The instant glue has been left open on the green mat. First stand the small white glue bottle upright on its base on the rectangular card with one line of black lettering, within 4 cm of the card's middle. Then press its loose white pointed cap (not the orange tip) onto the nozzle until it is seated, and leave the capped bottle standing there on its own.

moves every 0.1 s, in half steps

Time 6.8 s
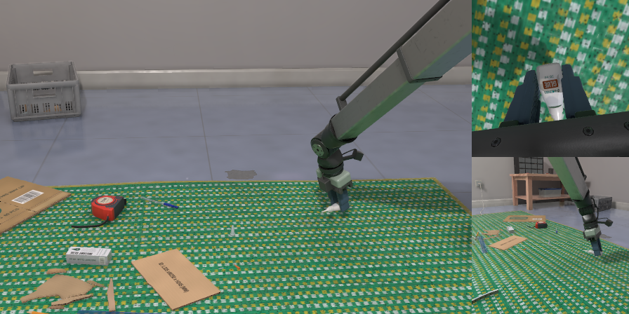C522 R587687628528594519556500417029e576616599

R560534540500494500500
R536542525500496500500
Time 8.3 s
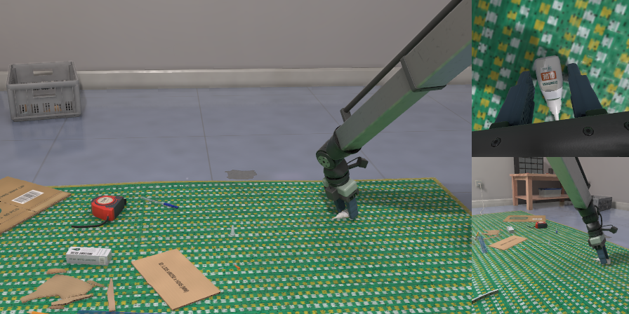C522 R591694631534591525558500419042e579625600

R471492478520500470500
R471496481521500468478
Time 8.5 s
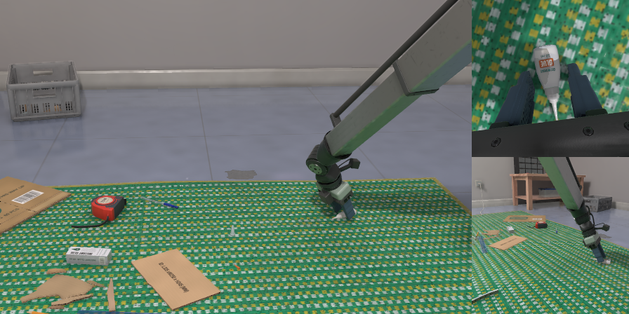C522 R589693629544584531558500419042e571627595

R470500483522500471500
R471504481519500474500
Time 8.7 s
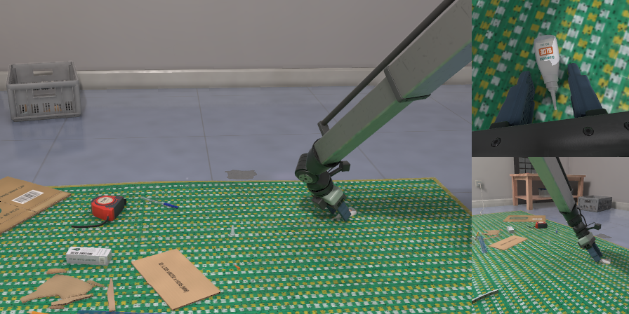C522 R586693627552577537558500419042e564631590

R477506483515500479500
R485504490510500485500
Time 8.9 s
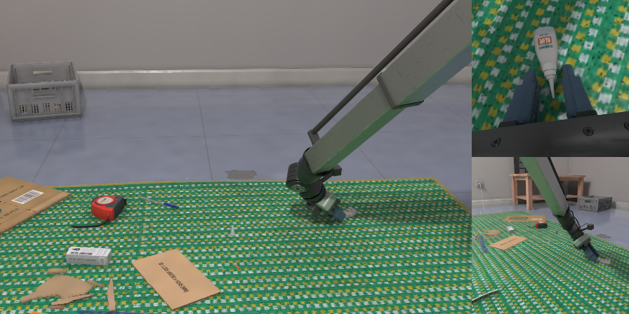C522 R583694625558570542558500419025e558636586

R491502495506500492500
hold
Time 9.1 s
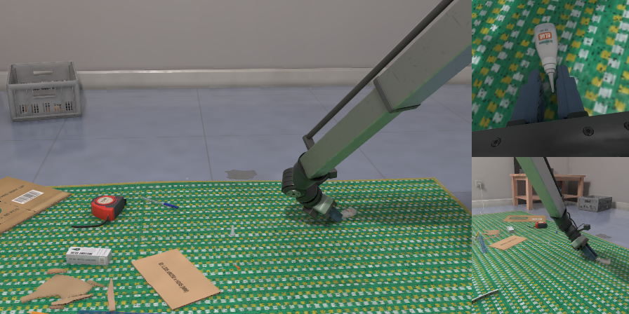C522 R582694625560567543558500419020e556638585

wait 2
R500500500500500500496
hold
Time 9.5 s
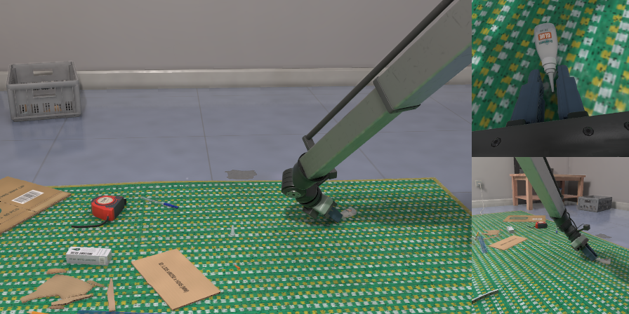C522 R582694625561566544558500419020e556638585

R500500500500500500496
R502500501500500500496
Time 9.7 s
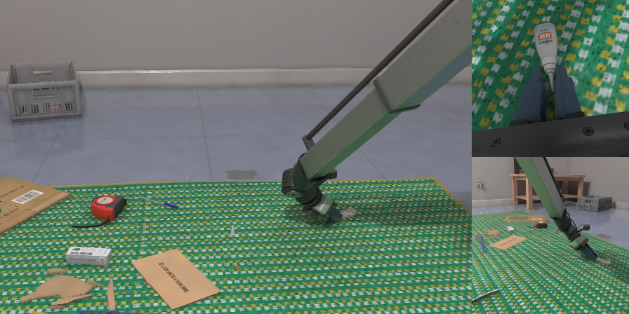C522 R582694625561566544558500419016e556638585

R500500500500500500496
R500500500
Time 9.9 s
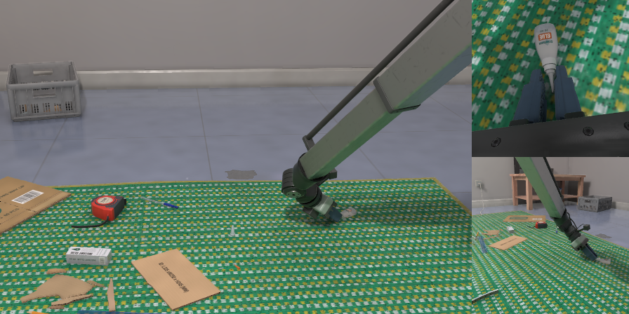C522 R582694625561566544558501419016e556638585

R500500500500500500496
hold
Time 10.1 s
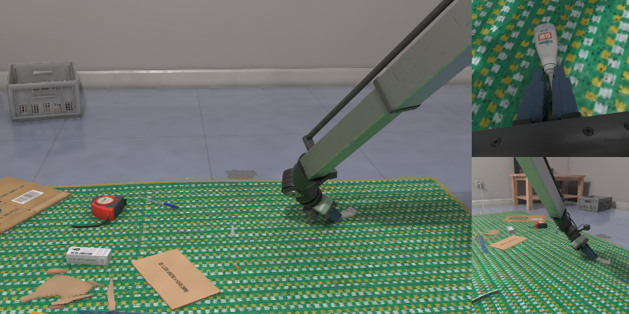C522 R582694625561566544558501419012e556638585

R500500500500500500497
hold
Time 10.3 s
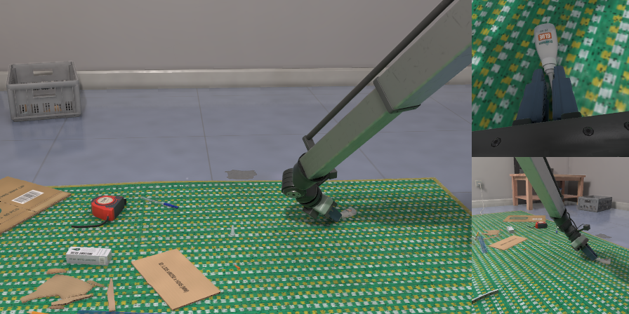C522 R582694625561566544558501419012e556638585

hold
R500500500500500500497
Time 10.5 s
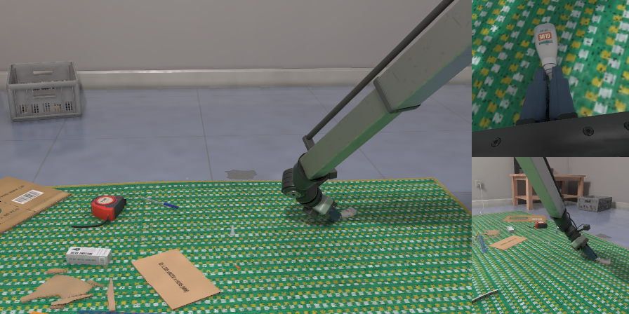C522 R582694625561566544558501419004e556638585

hold
R500500500500500500497
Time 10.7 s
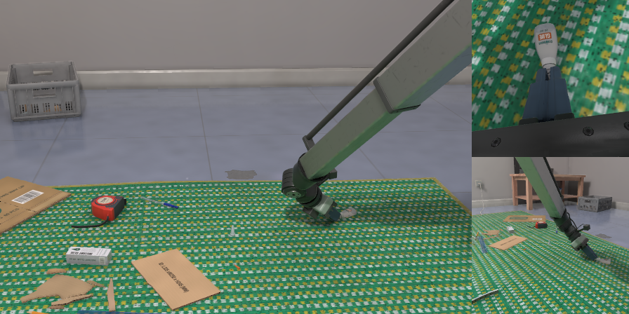C522 R582694625561566544558501419003e556638585

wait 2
R500500500500500500505
hold
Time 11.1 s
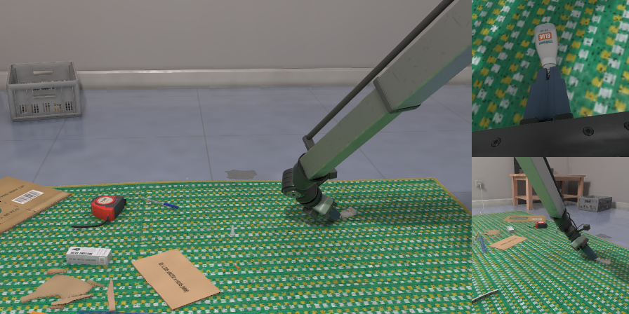C522 R582694625561566544558501419002e556638585

hold
hold
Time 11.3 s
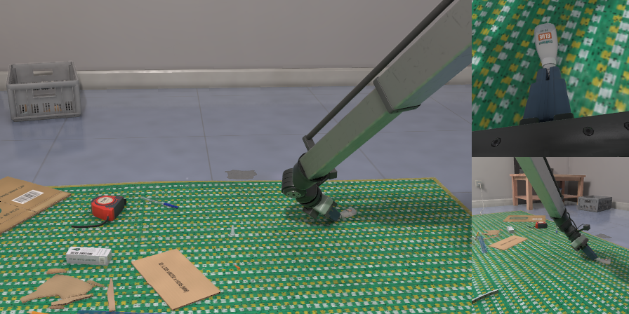C522 R582694625561566544558501419002e556638585

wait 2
R500484500
R500466500
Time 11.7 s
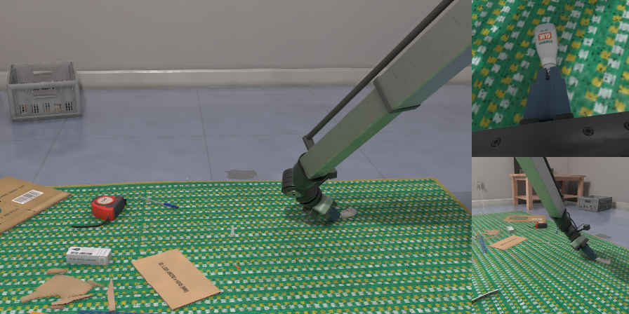C522 R582693625561566544558501419002e556637585

R498450499499500502500
R494444495496500502500
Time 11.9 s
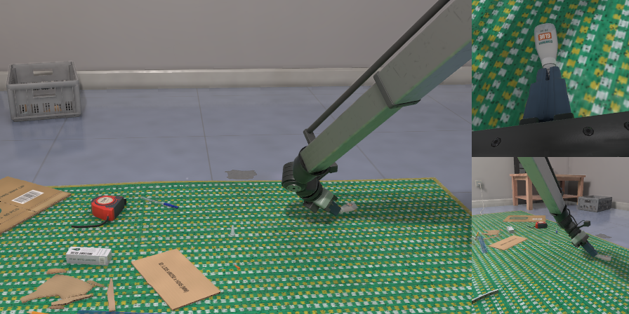C522 R582688625560567544558501419002e556632585

R486442488495498503500
R473442482492498506500
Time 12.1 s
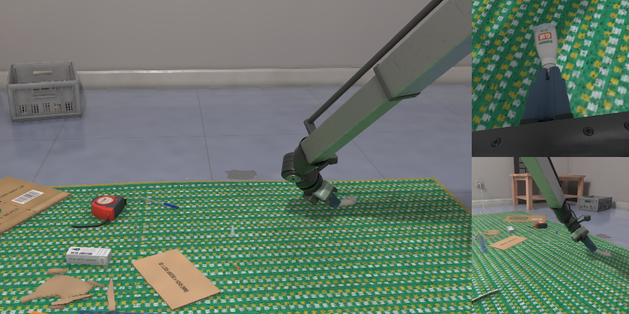C522 R580682624559568542558499419002e556625584

R459444474488498511500
R444450464483496517500
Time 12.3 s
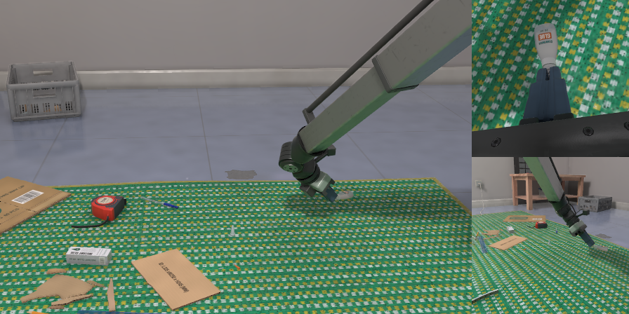C522 R576676621557572540559498419002e554617583

R432462453480494520500
R419470447476494522500
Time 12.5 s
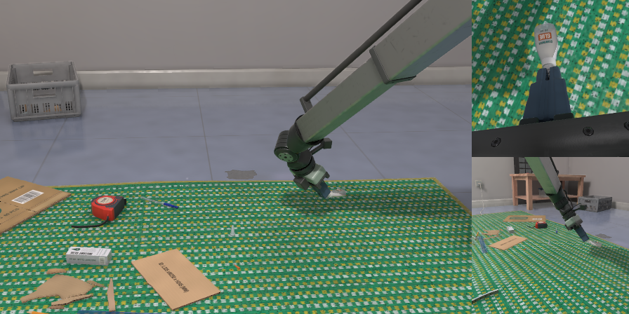C522 R569671616550579536561497421002e551610580

R413482442474494525500
R410488440472492526500
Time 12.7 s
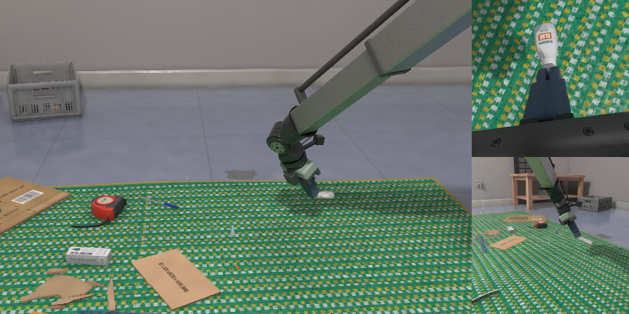C522 R560669610542586529563495423002e547604578

R410492440472492526500
R407494437471492525500
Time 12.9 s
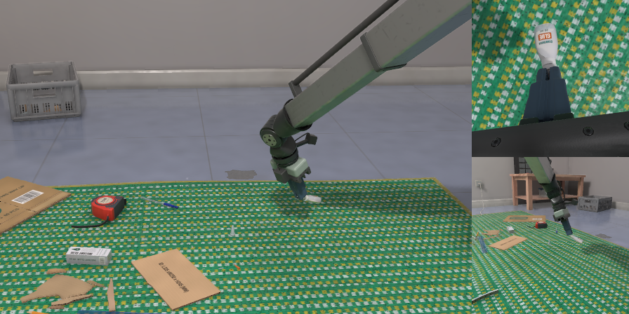C522 R551668604533592522566494425002e543599576

R409494437471494525500
R408494435471494528500
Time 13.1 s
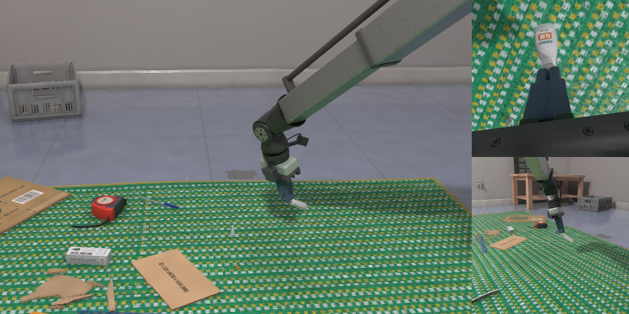C522 R541667597525596513568492427002e539597574

R406494434471492528500
R408494438472492526500
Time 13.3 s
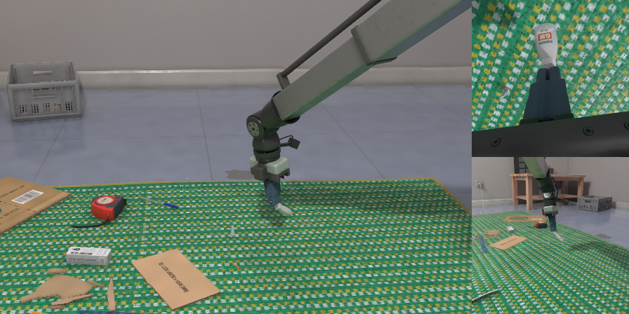C522 R531667590514599504571492430002e535594573

R408496438472494526500
R408496435471494525500
